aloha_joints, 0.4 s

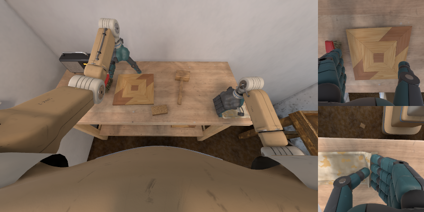R joints 6 34 95 -144 99 94, 422 -430 908, 0 1 -100, -2 100 1, 2, tips 0 -17 180, 43 10 183, 14 10 183, -14 10 183, -43 10 183. L joints 50 13 58 15 -107 98, 653 242 1037, 0 0 -100, 0 -100 0, 156, tips 0 97 180, 43 -93 183, 14 -93 183, -14 -93 183, -43 -93 183. Torso joints 691. Camera 85 -1 1571, 48 1 -88, 1 -100 0
[0.874, 0.231, 1.017, 0.265, -1.862, 1.705, 1.00, 0.000, 0.097, 0.180, 0.043, -0.093, 0.183, 0.014, -0.093, 0.183, -0.014, -0.093, 0.183, -0.043, -0.093, 0.183, 0.104, 0.600, 1.656, -2.522, 1.732, 1.637, 0.01, 0.000, -0.017, 0.180, 0.043, 0.010, 0.183, 0.014, 0.010, 0.183, -0.014, 0.010, 0.183, -0.043, 0.010, 0.183, 0.691]

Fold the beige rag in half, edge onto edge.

[0.876, 0.231, 1.013, 0.265, -1.860, 1.705, 1.00, 0.000, 0.097, 0.180, 0.043, -0.093, 0.183, 0.014, -0.093, 0.183, -0.014, -0.093, 0.183, -0.043, -0.093, 0.183, 0.103, 0.605, 1.643, -2.517, 1.722, 1.630, 0.00, 0.000, -0.010, 0.179, 0.043, 0.003, 0.183, 0.014, 0.003, 0.183, -0.014, 0.003, 0.183, -0.043, 0.003, 0.183, 0.691]
